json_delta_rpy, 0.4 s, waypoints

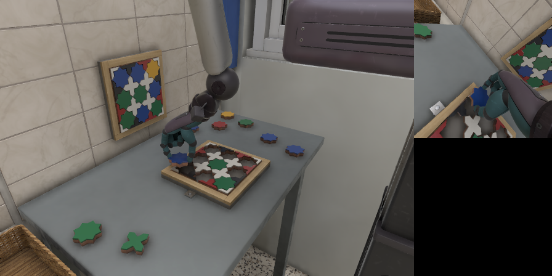R 427 75 61, 0 0 -100, 95 32 0, 27, tips 15 17 124, 15 74 125, 6 44 64, -10 41 57, -22 41 52. Base. Camera -7 540 449, 52 -71 -47, -81 -59 -1

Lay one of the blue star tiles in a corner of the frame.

{"arm": {"position": {"x": -13.7, "y": -8.3, "z": -6.4}, "rotation": {"roll": 0.3, "pitch": 0.2, "yaw": 3.9}, "grip": 0.13, "thumb": {"thumb_x": 0.9, "thumb_y": 15.1, "thumb_z": -2.7}, "index": {"index_x": 1.7, "index_y": -15.0, "index_z": -2.9}, "middle": {"middle_x": 0.0, "middle_y": 0.8, "middle_z": -1.2}, "ring": {"ring_x": 0.0, "ring_y": 1.4, "ring_z": -1.3}, "little": {"little_x": 0.4, "little_y": -0.2, "little_z": 0.2}}}
